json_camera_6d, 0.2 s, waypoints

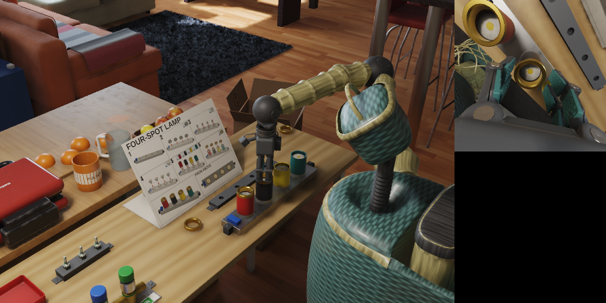R 123 66 1718, 1 84 54, 12 -54 83, 60. Base. Camera 1120, -1 -84 -54
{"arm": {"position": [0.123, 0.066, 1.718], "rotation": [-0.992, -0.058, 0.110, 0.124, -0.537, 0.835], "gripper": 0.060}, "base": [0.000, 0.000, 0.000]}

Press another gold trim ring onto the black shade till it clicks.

{"arm": {"position": [0.123, 0.066, 1.718], "rotation": [-0.992, -0.057, 0.111, 0.124, -0.538, 0.834], "gripper": 0.044}, "base": [0.000, 0.000, 0.000]}
